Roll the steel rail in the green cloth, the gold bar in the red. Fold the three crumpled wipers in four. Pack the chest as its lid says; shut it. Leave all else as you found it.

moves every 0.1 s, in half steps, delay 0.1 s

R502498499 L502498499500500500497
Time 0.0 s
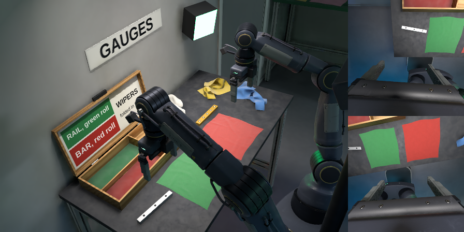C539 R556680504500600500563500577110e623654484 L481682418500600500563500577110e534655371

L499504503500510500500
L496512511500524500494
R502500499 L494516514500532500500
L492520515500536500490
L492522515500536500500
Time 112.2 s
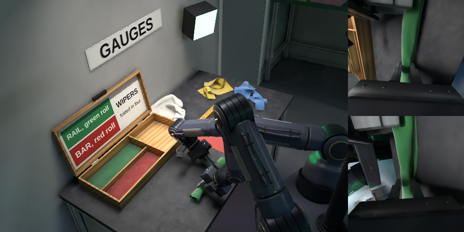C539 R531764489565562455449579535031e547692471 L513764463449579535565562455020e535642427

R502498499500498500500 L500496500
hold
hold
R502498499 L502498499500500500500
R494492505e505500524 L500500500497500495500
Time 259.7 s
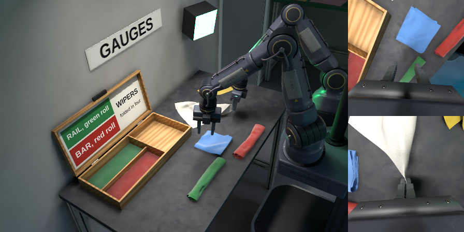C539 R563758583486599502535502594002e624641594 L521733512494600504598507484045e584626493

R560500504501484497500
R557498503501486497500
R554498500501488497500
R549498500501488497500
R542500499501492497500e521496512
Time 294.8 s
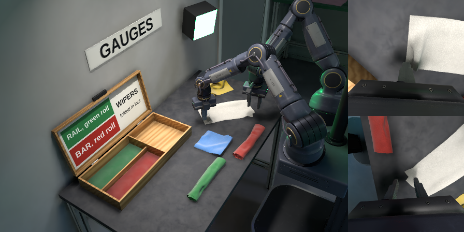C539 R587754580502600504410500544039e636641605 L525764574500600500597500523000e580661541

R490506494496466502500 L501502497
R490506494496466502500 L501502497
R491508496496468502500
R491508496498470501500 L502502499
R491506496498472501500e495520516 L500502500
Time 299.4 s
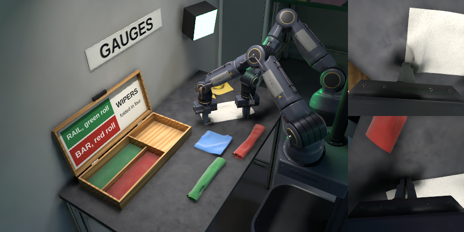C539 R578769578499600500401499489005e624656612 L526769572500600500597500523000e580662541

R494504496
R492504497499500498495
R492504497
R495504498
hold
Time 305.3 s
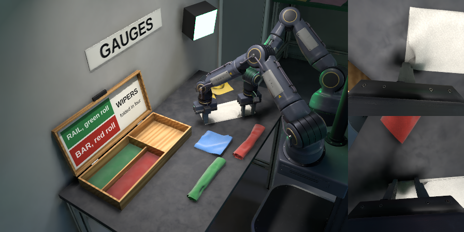C539 R582769583499600500403500477042e629656615 L526769572500600500597500523000e580662541

R508498498
R506498499
R502494499
R502488499
R501474497
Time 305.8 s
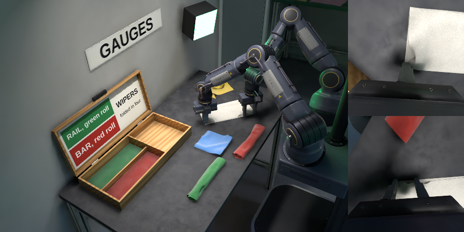C539 R583768583500600500403500477042e630655615 L526769572500600500597500523000e580662541

R501464497
R502472499
hold
hold
hold
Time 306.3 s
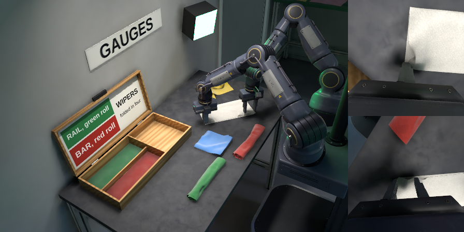C539 R584762583500600500403500477042e633652614 L526769572500600500597500523000e580662541

R496488515 L501494497500500500510
R494478532497500499503 L501486497
R491474545 L502476499501500502500
R487476547496500500504 L502472499503500501516e512486496
R481478547495500498500 L502470499504500500500
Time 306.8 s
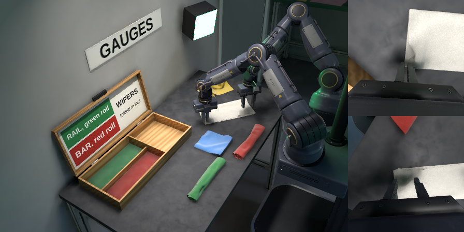C539 R582759589500600499403500477042e637651616 L526766572500600500597500523006e580660540

R474482547495500498500 L506470499504500500511
R465486547493500499500 L517468503505500502500
R460488549492500497504 L529468508509500504511
R455490549492500497500 L542472513511500504500
R454494543493500499500e480540519 L549476513510500502505
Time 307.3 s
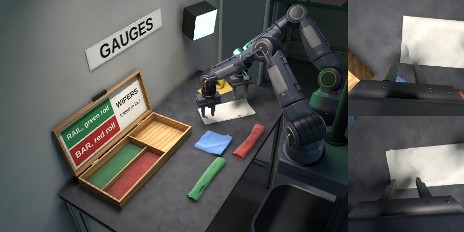C539 R573754604502600491403500477050e639656621 L530758573498600506597501523038e585653537

R458498532 L552484514507500501500
R463500521 L551494513503500501504
R462502505500500500500 L553502512
R458508496 L555504513502500499500
R457510490 L555508513
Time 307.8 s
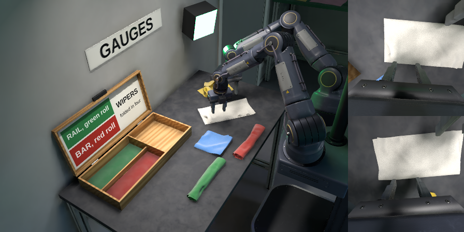C539 R562754610503599488403500477050e633664623 L544756577497599511597501523047e594647535

R458512483 L555508513502500499503
R465512479 L550510511e537504511
R469512478 L545510509e532506511
R481506485 L527506504e516504505
L509502500e503502501
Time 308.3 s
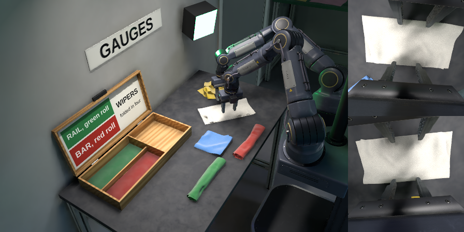C539 R552758606503599488403500477050e623669620 L557758581497599512597500523050e603647537

Le498502501
hold
R501498497
hold
R501504497 L502504499
R504514498 L504516500
R505524502 L505524502
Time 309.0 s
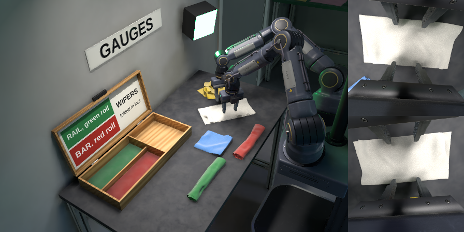C539 R552758606502599488403500477050e622670620 L558759581497599512597500523050e604647537

R505530502 L504528500
R503528501 L503528501501500502500
R503526501 L502528499
R502522499 L501522497
R501520497 L501518497
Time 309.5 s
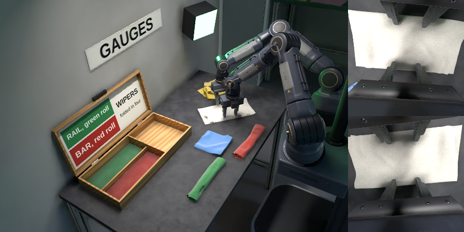C539 R552766607503599488403500477050e621674621 L558766581497599512597501523050e602651540

R501512497 L501512497
L499506498
hold
hold
R500500500500500500493 L501506497500500500492
hold
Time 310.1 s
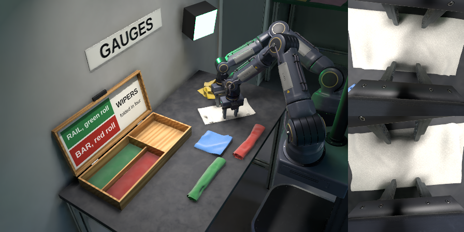C539 R553769607503599488403500477050e621675621 L558769581497599512597500523050e601652541

R501500497500500500493
R501500497
hold
hold
R501500497500500500494 L499506498500500500495
hold
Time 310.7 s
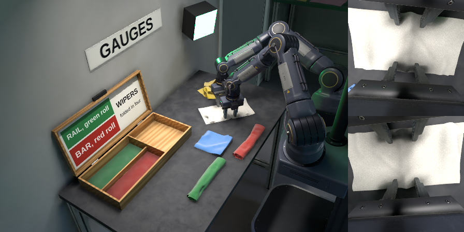C539 R552769607503599488403500477043e621675621 L558769581497599512597500523042e601652541

hold
hold
hold
hold
hold
hold
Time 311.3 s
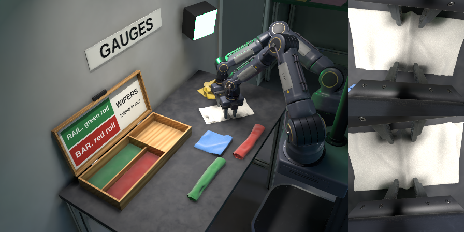C539 R553769607503599488403500477037e621675621 L558769581497599512597500523037e601652541

R501500497500500500494 L501506497500500500493
hold
hold
hold
R501500497500500500494 L501506497501500502494
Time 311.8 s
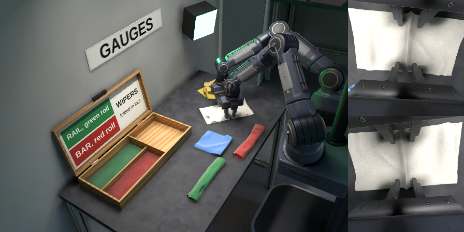C539 R553769607503599488403500477031e621675621 L558769581497599512597500523031e601652541

hold
L500506496500500500500
R500500500
R500500500500500500494 L501506497500500500493
hold
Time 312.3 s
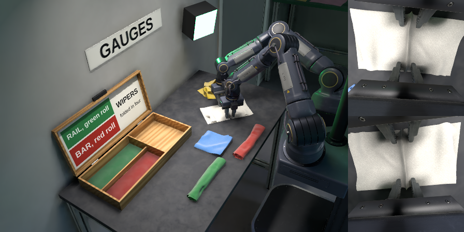C539 R552769607503599488403500477020e621675621 L558769582497599512597500523019e601652541

hold
hold
R501500497500500500493 L500506496500500500494
hold
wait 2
R501500497501500502495 L501506497498500501493
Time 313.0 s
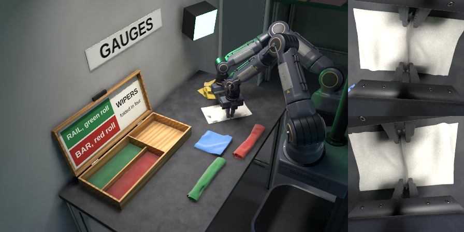C539 R553769607503599488403500477013e621675621 L558769582497599512597500523013e601652541

L501506497498500501493
L503506496500500500503
hold
L501506497499500498495
hold
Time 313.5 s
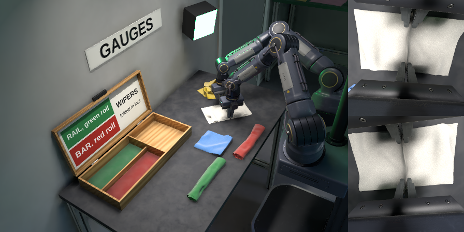C539 R553769606502599488403499477006e621675621 L558769582496599512597501523004e601652541

L503506496500500500500
hold
hold
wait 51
R500484500 L501488497
R500466500 L501472497
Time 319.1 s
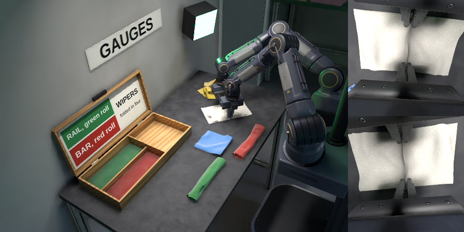C539 R553769606502599488403499477006e621675621 L558769582497599512597501523004e601652541

R501452497 L501456497
R503446496 L503446496
R501442497500502500500 L499442498500502500500e521476483
R499440498500504500500 L495440498499504503500e518478482
R495434498499508503500 L490434498500508504500e514476479
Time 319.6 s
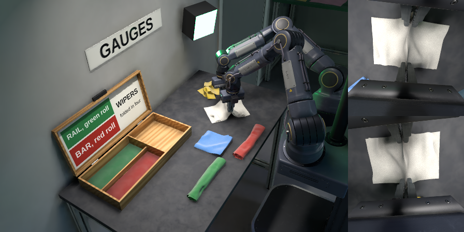C539 R553757607502599488403499477006e624668620 L558757581497599512597500523003e605646537

R492432497498510505500e516476496 L485432496498510505500e509478478
R490436498499514507500e517478498 L479436497498514505500e504480480
R488444499499516507500 L474444497497516508500e498486483
R487456500499518507500 L470456497500516509500e494490487
R481468498500518509500 L463468498500516509500e487494493
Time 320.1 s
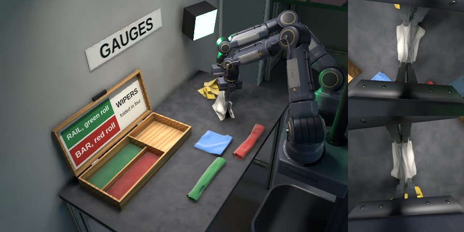C539 R551741607496599488401495486006e628661619 L554742581494599511599505514003e607640530

R473474500501520511500 L455474500501518511500
R464478500502522513500 L446478500502522513500
R458480501500524513500 L438482502503522514500
R453482501501524515500 L432482503501524515500
R453486501501524515500 L430484504501522515500
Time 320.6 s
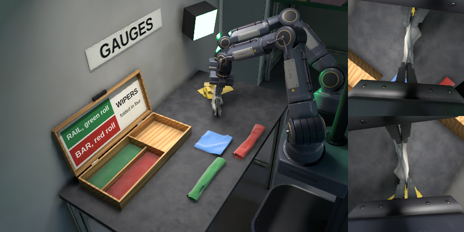C539 R542733607483598490402484507006e628658617 L540734582485598514599516495003e601639528

R451486500502524517500 L428486504504522516500
R451490500503522514500 L430490504504522516500
R451492500503522514500 L433492504503520514500e465514502
R453496501504520513500 L436496503503518514500e466516504
R455496500504520513500 L439498504503518514500e462516501
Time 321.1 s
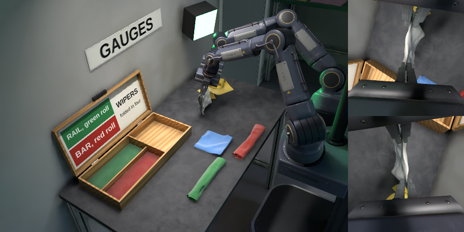C539 R529731608469595496408471528006e624658613 L521731583476595519593529476003e591641528

R453498501504518512500 L439498504504518513500e459514498
R453502501504518512500 L440500505506516513500
R453502501506518513500 L440502505505516511500
R454500498506516513500 L440502505505516511500
R454500498506516513500 L440502505506514513500
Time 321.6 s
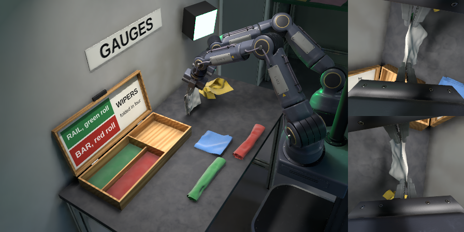C539 R516731609459591506418460541006e617660608 L505731585469591527584540463003e581645527

R455502500505516511500 L445502505506512513500
R457504499505514511500 L447502506505512511500
R462504499505512511500 L452504506506512508500
R464504500506510508500 L455504504506510508500
R470504499505508506500 L463502503506508508500
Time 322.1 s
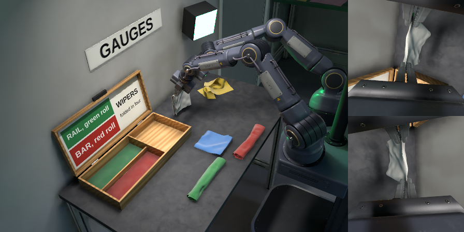C539 R504732609451586517429450550006e609663601 L489733587464586535575549456003e569650525

R485502501504506504500 L481500503
L496500500
hold
hold
L502498499500502500500
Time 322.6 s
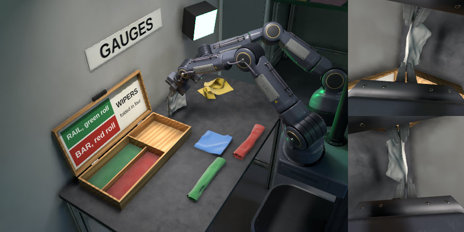C539 R499733609450584521433447551006e605665598 L484733588463584539572553455003e565652523

hold
hold
R504496500
hold
hold
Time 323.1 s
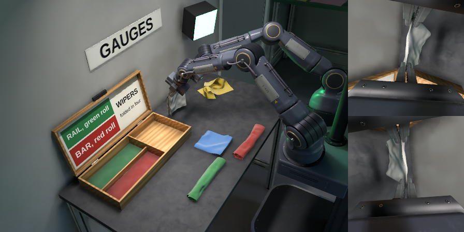C539 R499733609450584521432447551006e605664598 L484733588463584539572553454003e565652523

hold
hold
hold
hold
hold
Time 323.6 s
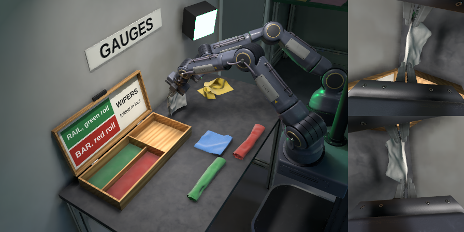C539 R500733609450584521433447551006e606664598 L484733588463584539572553454003e565652523

hold
hold
R507508496502500504500 L506508495503500505500
R513518494504500507500 L513518491504500509500
R517524489506502508500 L519522488507498510500
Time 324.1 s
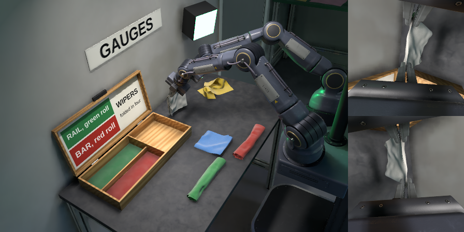C539 R500733609449583522433446551006e606664598 L485734588462584540571554454003e565651523

R520526486507502510500 L520524486507498510500
R523528484504500509500 L521528483506500508500
R526530485504500507500 L523528484504500507500
R525528483504500504495e501488488 L525528483503500505500
R527526482504500503500e500490487 L527526482502500504500
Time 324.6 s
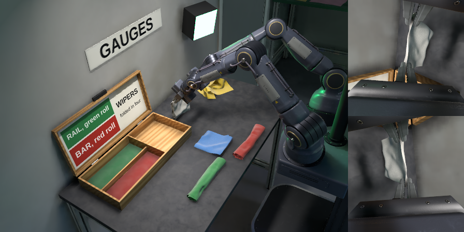C539 R505741606443578526438438548006e608658595 L490742584456578544567561458003e565648519

R530528480 L530528479502500504500
R531526478501500502500 L531526478
R533524477 L531524478501500502500
R534526479501502502500 L531526478501500502500
R530526480 L530526480
